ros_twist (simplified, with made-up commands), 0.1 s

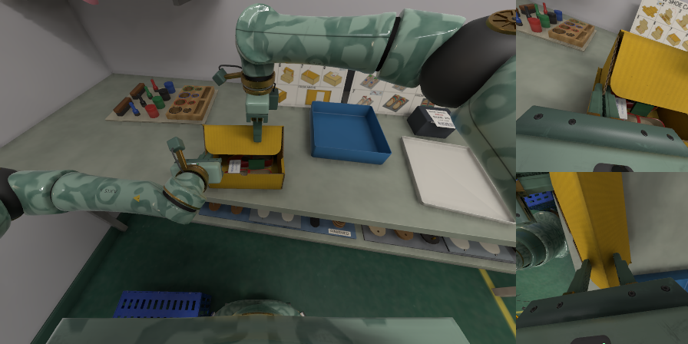R 541 0 187, 5 0 -100, 100 -3 5, 41. L 517 145 119, 92 0 -39, 1 -100 3, 2. Base. Head 0 52. Camera 162 0 494, 61 0 -79, 0 -100 0

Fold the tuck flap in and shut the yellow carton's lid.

right_twist: {linear: {x: -0.001, y: 0.000, z: 0.000}, angular: {x: 0.00, y: -0.08, z: -0.02}}
right_gripper: {position: 0.041}
left_twist: {linear: {x: 0.000, y: 0.000, z: 0.000}, angular: {x: 0.00, y: 0.00, z: 0.00}}
left_gripper: {position: 0.004}
cmd_vel: {linear: {x: 0.000, y: 0.000}, angular: {z: 0.00}}
head: {pan: 0.00, tilt: 0.00}
